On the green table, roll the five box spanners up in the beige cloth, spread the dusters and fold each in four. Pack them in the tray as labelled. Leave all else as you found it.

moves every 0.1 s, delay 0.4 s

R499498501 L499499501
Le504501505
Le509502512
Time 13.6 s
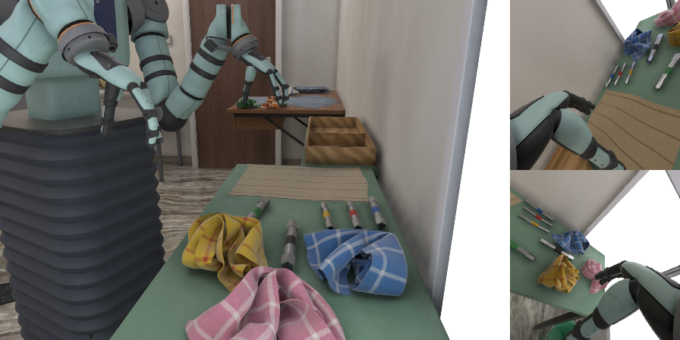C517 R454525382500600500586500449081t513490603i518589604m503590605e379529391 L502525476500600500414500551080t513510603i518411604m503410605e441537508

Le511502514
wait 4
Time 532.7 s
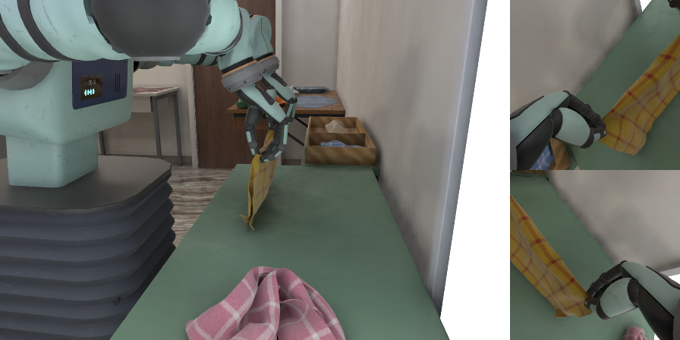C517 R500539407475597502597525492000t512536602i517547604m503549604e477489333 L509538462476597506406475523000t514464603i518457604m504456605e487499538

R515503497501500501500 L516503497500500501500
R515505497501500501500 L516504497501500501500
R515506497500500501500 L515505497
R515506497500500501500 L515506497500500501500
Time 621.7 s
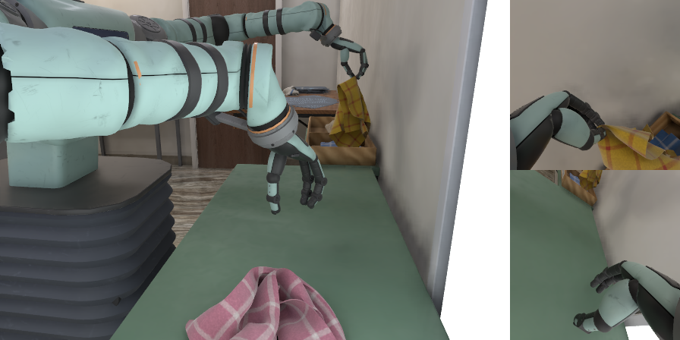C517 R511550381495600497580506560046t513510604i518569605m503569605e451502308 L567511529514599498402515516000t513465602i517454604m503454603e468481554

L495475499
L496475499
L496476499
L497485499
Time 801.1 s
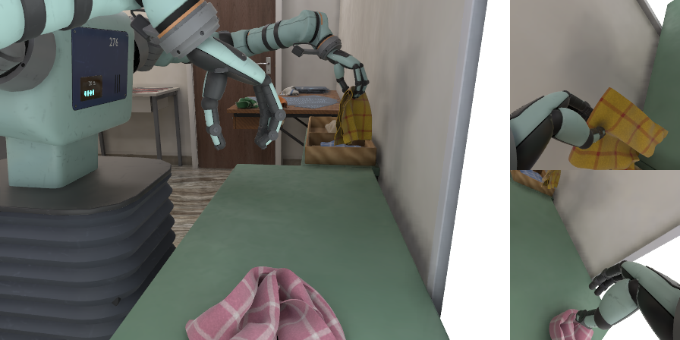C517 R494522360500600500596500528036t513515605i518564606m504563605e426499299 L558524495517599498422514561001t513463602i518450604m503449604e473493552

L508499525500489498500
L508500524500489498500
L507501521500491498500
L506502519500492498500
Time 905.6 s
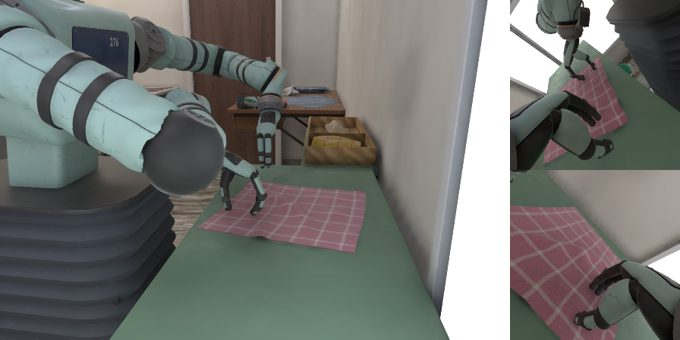C517 R491566419501600500596498471039t513512605i518564605m503564605e478523353 L504559470500600505498495600032t513483604i517438605m504438605e469503553

R502489495m500501500e513466499 L508494492498483500500t500503500i500498500m500498500
R502489495499501499500e514457501 L507495492498484499500t500501500i500499500m500499500
R504491493t500499500i500501500e509465499 L507496492499484499500t500502500i500498500m500498500
R505494490500502500500 L507499492500483500500i500499500m500499500
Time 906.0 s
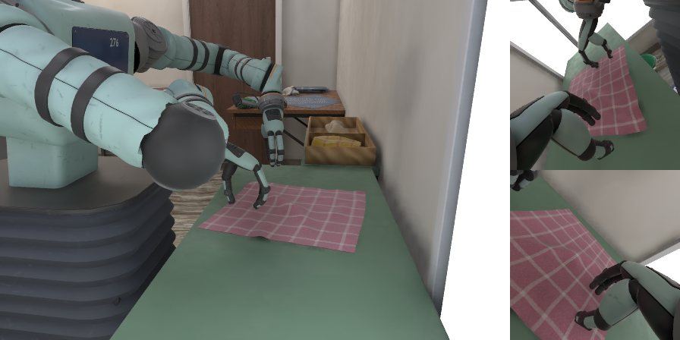C517 R493562417501600500595499470039t513514604i518565605m503565605e479519351 L508557466499600502472498596036t512485604i518436605m504436605e470503553

R506497487i500501500m500501500 L508501492500482499500i500499500m500499500
R507498487500501500500 L509500491500482499500
R507498488500502500500t500499500i500501500m500501500 L508500492500483499500t500501500i500499500m500499500
R507498488 L508500493499483499500
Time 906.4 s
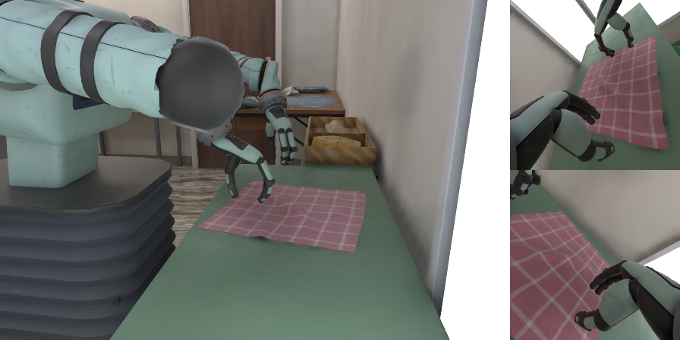C517 R495559414502600499595497468041t513513604i518566605m503566605e483505350 L512556463499600500446500584040t512487604i518434605m504434605e473505551

R507498488500501500500t500498500i500501500m500501500 L508500492499482499500t500502500i500499500m500499500
R507498488500502499500t500499500 L508500492500482499500t500501500
R506498488t500499500i500501500m500501500 L508500492500482499500t500501500i500499500m500499500
R506498487500501500500 L508501492500482499500
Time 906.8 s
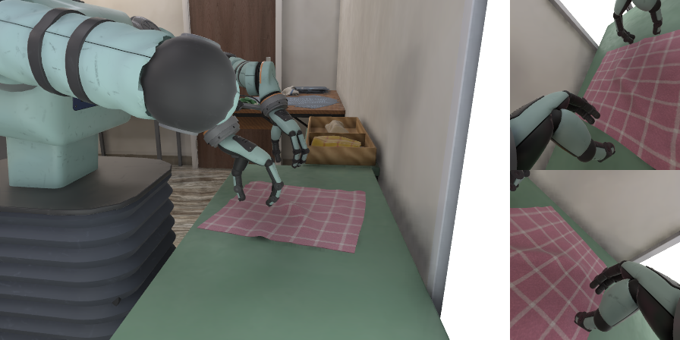C517 R499559409502600499594498466042t513512604i518567605m503567605e481505344 L516557460500600499428501569041t512488604i518434605m504433605e476510547

R507498487500502500500t500499500i500502500m500501500 L508501492500483499500t500501500i500498500m500499500
R507498488i500501500 L508500492500483499500
R505498491t500499500 L506499494500487499500i500499500
hold
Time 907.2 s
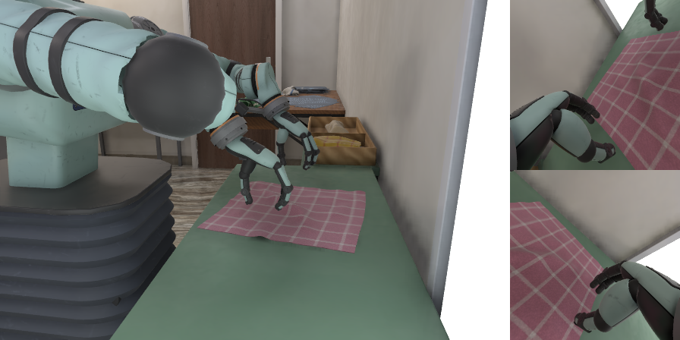C517 R503559403502600499593498464044t513511604i518567605m503568605e478505339 L521558456502600499410502543044t512489604i518433605m504432605e481515540

L499499499500499500500
hold
hold
hold
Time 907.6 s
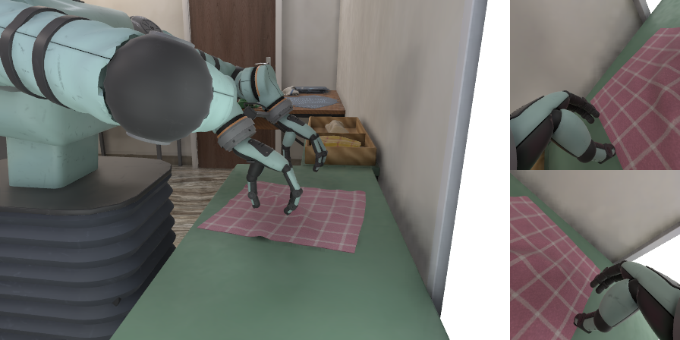C517 R505558400502600499593498463046t513510604i518568605m503568605e477505335 L523558454502600499404503529045t512489604i518431605m503432605e484519535

hold
R499499500
hold
R499499500
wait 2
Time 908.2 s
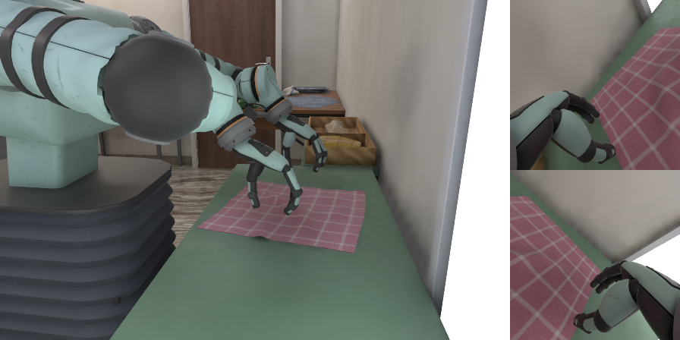C517 R505559400502600499593497463046t513510604i518568605m503568605e477505336 L523558454502600499404502529045t512489604i518431605m503432605e484519535

R499503500 L499504500
R500508500 L500509499
R500510500 L501510499
R500510500 L500510499
R500510500 L499510499
R500510500500499499500 L500510499
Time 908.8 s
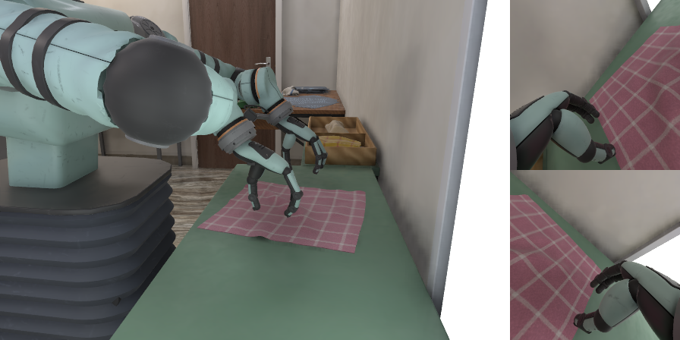C517 R505561400502600499593497463046t513510604i518568605m503568605e476507336 L523561454502600499404502529045t512489604i518431605m503432605e484520535

R500510499 L500510498
R500509499 L500509498
R499505500 L500505499
L499501500
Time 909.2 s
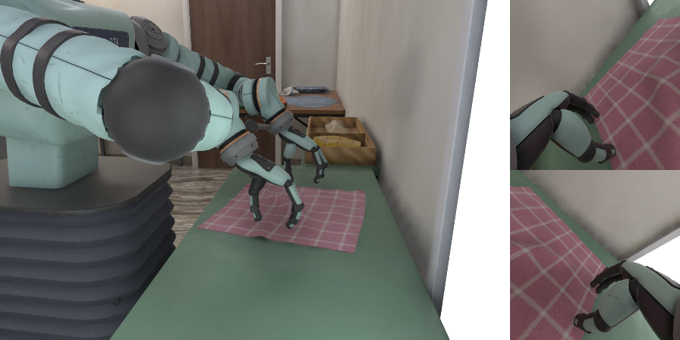C517 R506567400503600499593497463046t513510604i518568605m503568605e475511336 L524566454502600499404502529045t512489604i518431605m503432605e482523534

hold
hold
hold
R499499499 L499499499
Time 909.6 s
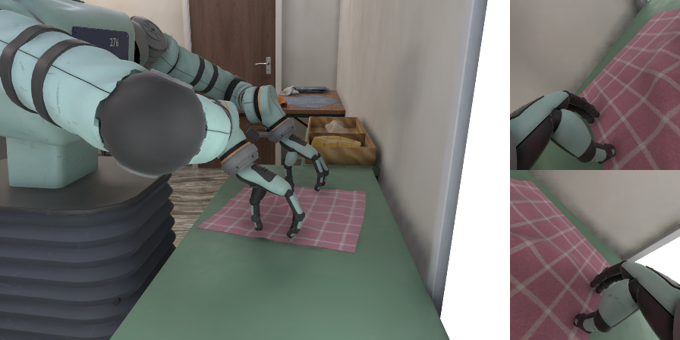C517 R506569400503600499593497464046t513510604i518568605m503568605e475513336 L524569453502600499404502529045t512489604i518431605m503432605e482525533

L499500499
R499500500 L499501500
L499501500
L499501500
R499500500t500501500 Lt501499500i500502500m500501500
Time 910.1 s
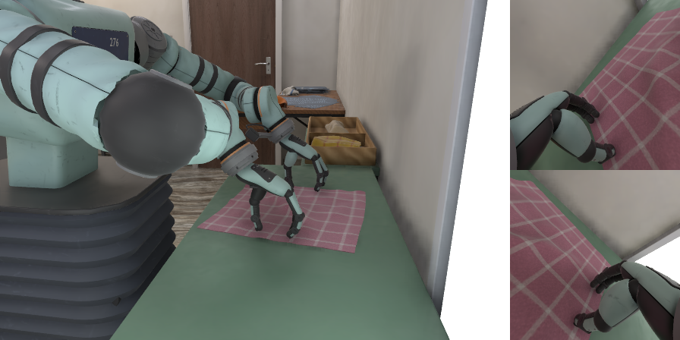C517 R506569400503600499593497464046t513510604i518568605m503568605e475513336 L524569453502600499404502529045t512489604i518431605m503432605e482525533

R500500500t500506500i500496500m500498500 L500501500t501494500i500504500
Rt501511499i500493499m500496499 Lt501488499i500507499m500503499
Rt501515498i500491499m500495499 Lt501484498i500509499m500505499
R500501499t501514498i500491499m500494499 Lt501484498i500509499m500506500
R500500499t500508499i500495500 Lt501490499m500505500
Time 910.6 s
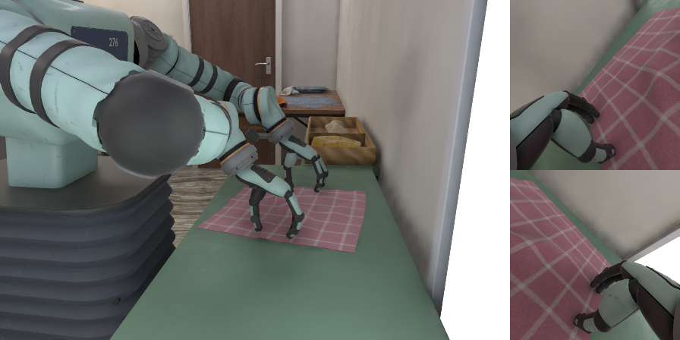C517 R506569400503600499593497464044t512511604i518567605m503568605e475513336 L524569453502600499404502530043t512489604i518433605m504432605e482525533

Rt500502500m500496500 Lt500497500i500503500m500504500
Rt500498501 L499501499t500502501m500503500
R499500500t500497501
Ri500501500 Lt500504502i500499501m500502501
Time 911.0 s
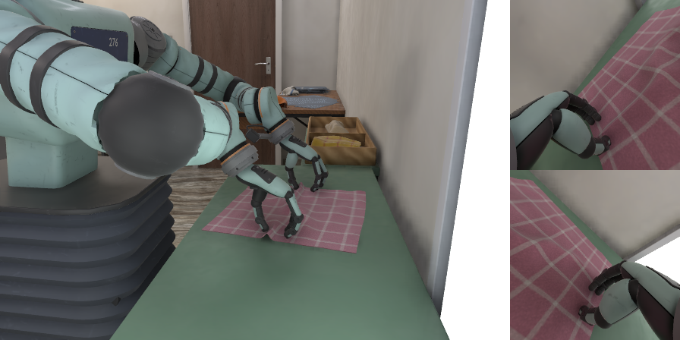C517 R506570400503600499593497464022t513525602i518558604m503562604e475513336 L524570453502600499404502529021t513474602i518442604m504438604e482525533

Rt499496501 Lm500501501
Rm500499501
Lt500504501m500501500
Rt500494502i500502501m500500501 Lt500506501i500498500m500500501
Rt500493501i500503500m500502500 L499501500t500509501i500496500m500498500
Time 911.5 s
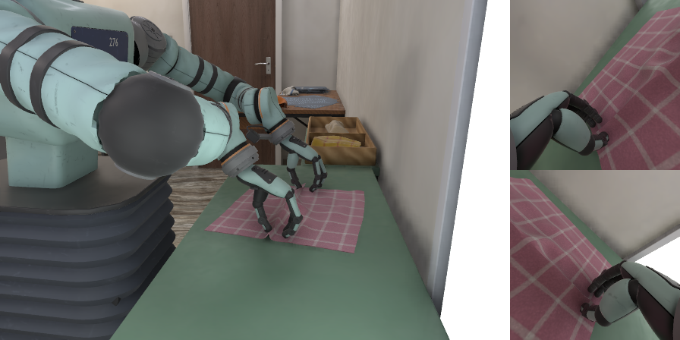C517 R506569400503600499593497464021t513525603i518558605m503559605e475513336 L525569453502600499404503529017t513472603i517444605m504441605e482525533

Rt500492501i500504500m500503500 Lt500511501i500494500m500496500
Rt500492501i500503500m500503500 Lt500510501m500496500
Rt500491501m500503500 Lt500510501m500496500
Rt500491501 Lt500510501
Rt500491501 Lt500510501m500498501
R499500500t500496501i500498500m500498500 L499500501t500504501i500502500m500502500
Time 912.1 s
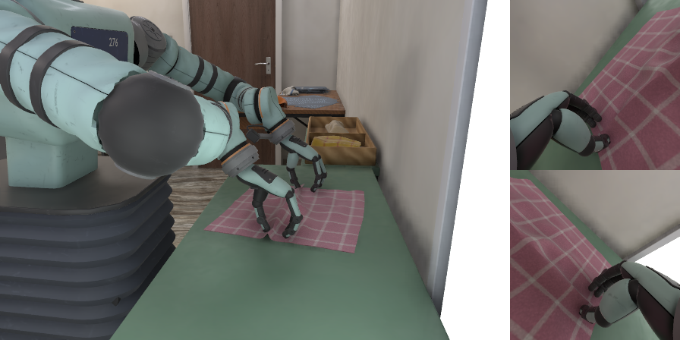C517 R506569400503600499593497464027t513522603i518561605m503561605e475513336 L525569453502600499404503529025t513477603i518439605m504439605e482525533

Rt500505500i500497500m500498500 Lt500495500i500503500m500502500
Rt501514497i499492498m500496499 L499501500t501484497i500508499m500504499
Rt502522494i499488497m500494498 Lt502476493i500513497m500507498
R500500499t502520494i499488497m500493498 Lt502478493i500513496m500508498
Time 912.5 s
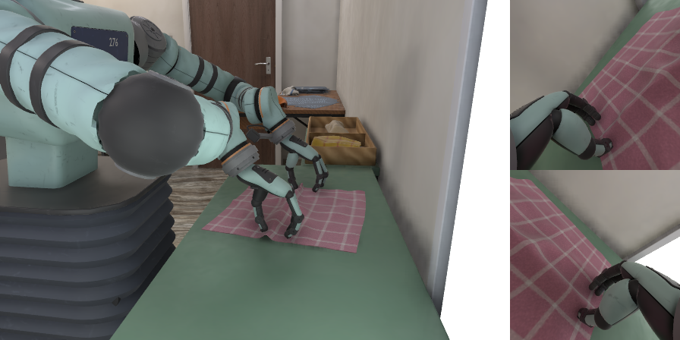C517 R506569400503600499593497464033t513517604i518562605m503563605e475513336 L525569453502600499404502529034t513484604i518438605m504437605e482525533

Rt501511497 Lt501488497i500508498
R499499499t500501501i500498500m500497500 L499500500t499500501i500501500m500502500
R499500500t499497502i501500501m500499501 Lt499506503i500498501m500500501
Rt499495502i501501501 L499500500t499507503i500498501
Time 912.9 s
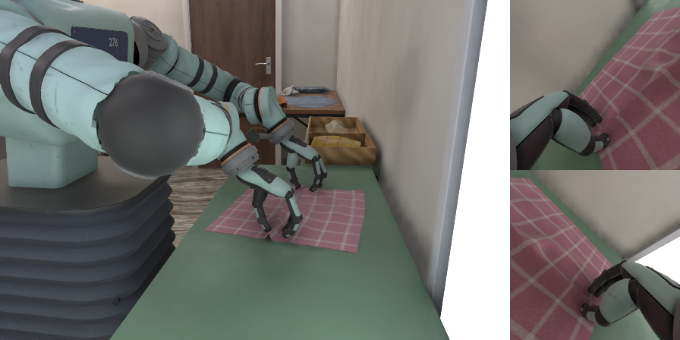C517 R506570400503600499593497464009t514533600i517552603m503558603e475513336 L525570453502600499404502529008t514466600i518448603m504443604e482525533

Rt499494502m500500501 Lt499507503i500497502
Rt499495502i500502501 L499501499t499507503i500497502m500500502
Rt500495502i500503501m500501501
R499501500i500503501m500501501 L499502500t499507502i500497501m500499501
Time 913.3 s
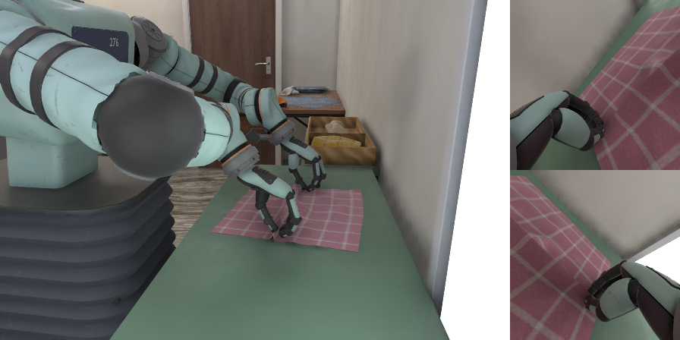C517 R506570400503600499593497464004t514536601i517550603m503554603e474513336 L525570453502600499404503529002t514463600i518451603m504446603e482526533

Rt500495502i500503501 L499502500t500507502i500497501
R500501500t500492502i500504501m500502501 L500501500t500510503i500495501m500497501
Rt500491502i500505501m500503501 Lt499512503i500494501m500497501
R499501499t500490502 Lt499512503m500497501
Rt500490502i500504501 Lt499514503i500496501m500497501
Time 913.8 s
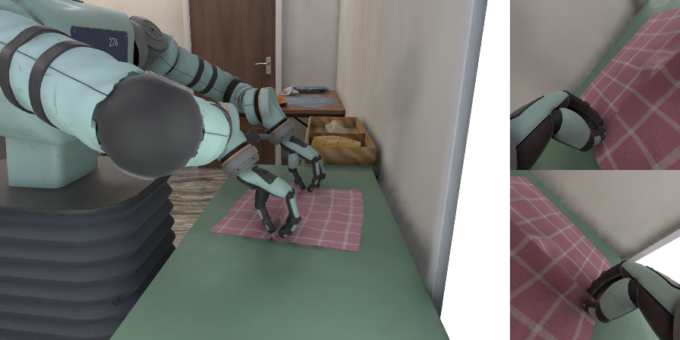C517 R506570400503600499593497464009t513532603i518552604m503554604e475513336 L525570453503600499404503529005t513466602i517449604m504447604e482526533

R499501500t499490502m500502501 Lt499515502m500497501
Rt499490501 Lt499516502
R498501500t499490501 L498501501t500515502
R498501500t500491501i500499500 Lt500514502
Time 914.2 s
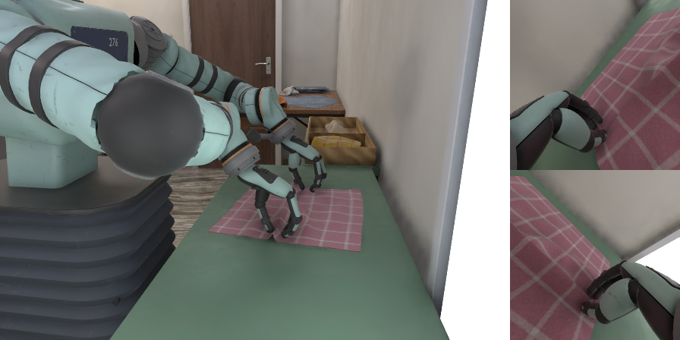C517 R506569400503600499593497464016t513527604i518556605m503556605e474513336 L525569453502600499404503529012t513469603i517444605m504445605e482525533

Rt500492501 Lt500512501
R499501500 Li500501500m500501500
Rt500495501 Lt500508501
Lt500503500i500503499
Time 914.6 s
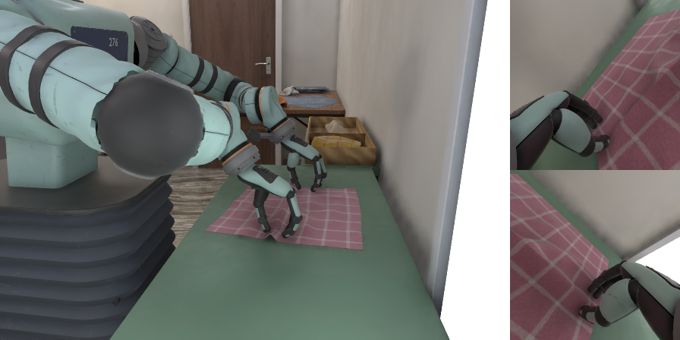C517 R506569400503600499593497464024t512521604i518557606m503557605e475513336 L525569453502600499404502529023t513479604i517442606m504443606e482525533

Lt501492499i500507498m500503499
Rt501497501m500499500 L499501500502500504500t501485497i500510497m500504498
L500500500503499508500t502480495i500511496m500506497
Rt501498501 L502499500503499510500t500502501i500494501m500498500
L501497500503499510500t499511503i500488503m500493502
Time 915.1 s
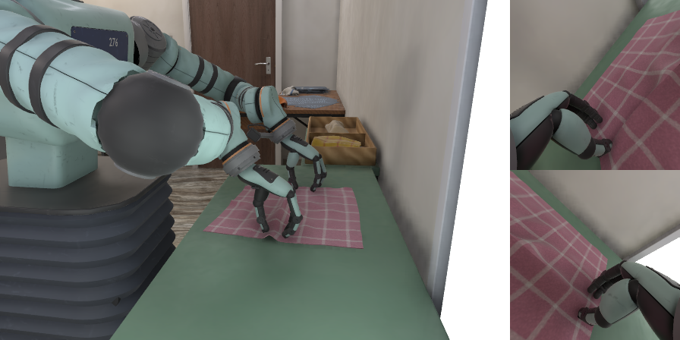C517 R506569400503600499593497464025t512520604i518556606m503557606e475513336 L525569453502600499404502529024t512481604i517446605m504444605e482525533

Rt501499501 L498496500502499506500t499515503i500486503m500490502
Rt501500500 L495498501t500505501i500493501m500494502
L494499502500500499500t500506500i500490500m500491501
Rt501500500 L495499502t500501500i500495500m500496501
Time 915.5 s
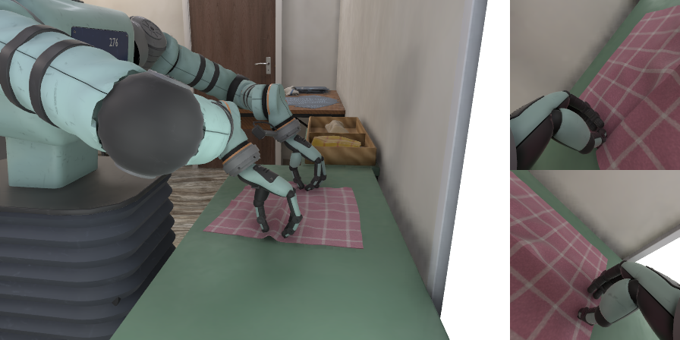C517 R507569400503600499593497464025t512519605i518556606m503556605e475513336 L525569453488599504405487528015t513475604i518447604m504445604e486522530

Rt501500500 L495500501500500499500t500506500i500493500m500492500
Rt501501500 L494500501499500498500t500510500i500492500m500487499
L495501501499500496500t500510500m500486499
L497501500498500494500i500494500m500488500
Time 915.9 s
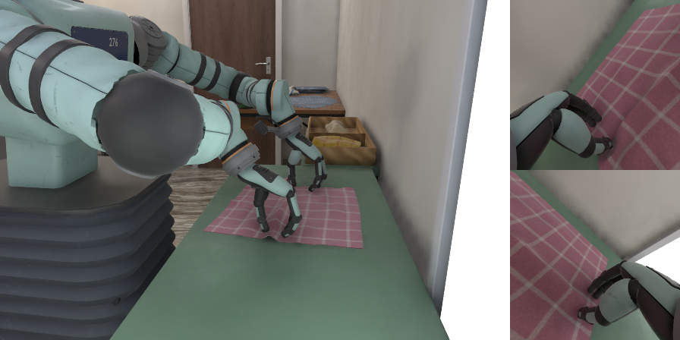C517 R506569400503600499593497464024t512520605i518556606m503556605e475513336 L523568454487599504405487528033t513482604i518437605m504437605e485522531

Rt502501500 L498502500498500493500i500496500
Rt502502500 L498502500498500493500m500497500
Lm500499500
Lt500499500i500501500m500497500
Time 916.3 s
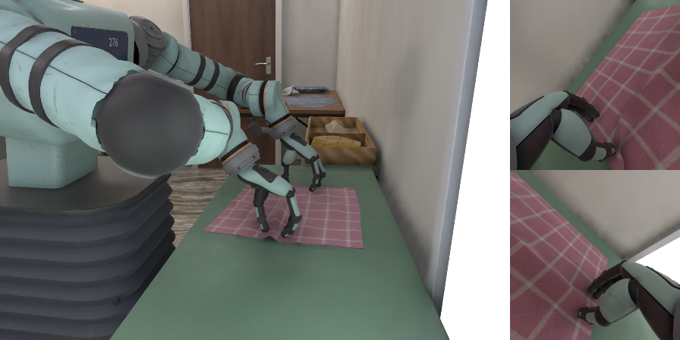C517 R506569400503600499593497464024t512520605i518556606m503556605e475513336 L521569454494600502404493528052t512492604i517429605m504424604e483523533

L500501500500500499500t501494500i500504500m500502501
Rt502502500 Lt501489500i500507500m500504501
Lt501485499i500509500m500506500
Lt501490499i500505500
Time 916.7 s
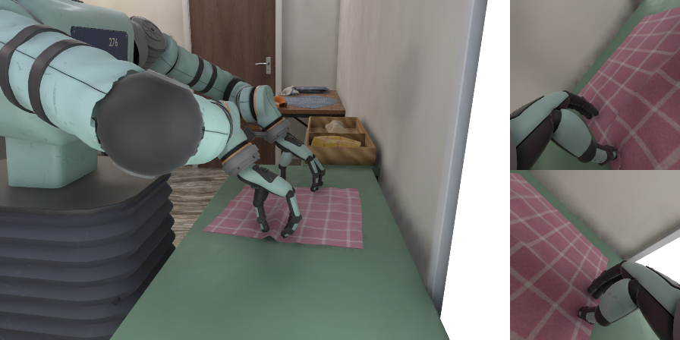C517 R506569400503600499593497464023t512521605i518556606m503556605e475513336 L521569455500600500404500528055t512492604i518427605m504422604e481525534

Rt501502500 Li500503500m500505500
Rt501502499 L500500499t500498500m500504500
L501500499t500500501
hold
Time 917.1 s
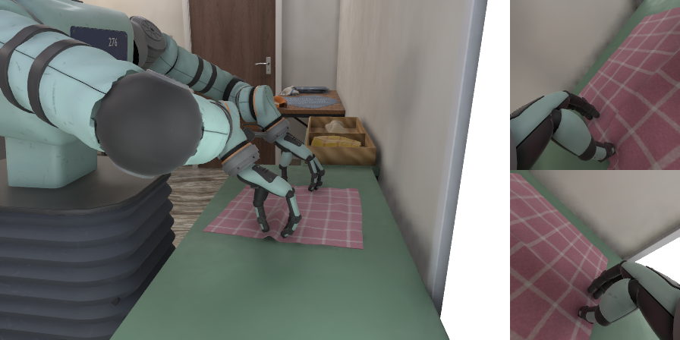C517 R506569400503600499593497464023t513521605i518556606m503556605e475513336 L521569455500600500404500528038t513482604i517436605m504426605e481525534

Rt501502500 L500501500m500502500
L500501500
L501501500t500502500i500499500m500500501
Rt501501500m500501500 L502500499t500503500m500502500
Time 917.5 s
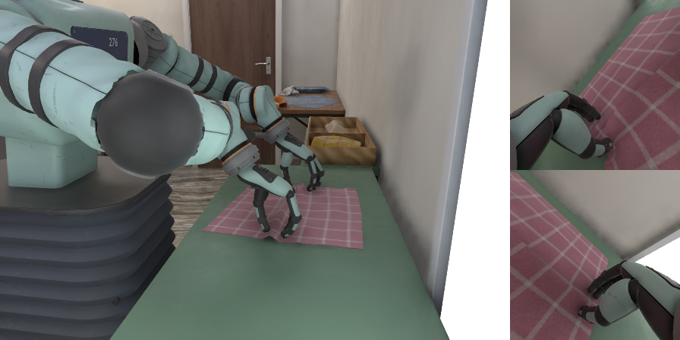C517 R506569400503600499593497464022t513522604i518556606m503556605e475513336 L522569454500600500404500528036t513482604i517437605m504430605e481525534

L502500499t500509500i500493500m500498500
Rt501500501 L502500499t500504500i500498500m500503500
L502500499t500510500i500494500m500497500
L502500499t500506500i500499500m500501500
Rt500499500 Lt500511500i500494500m500493500
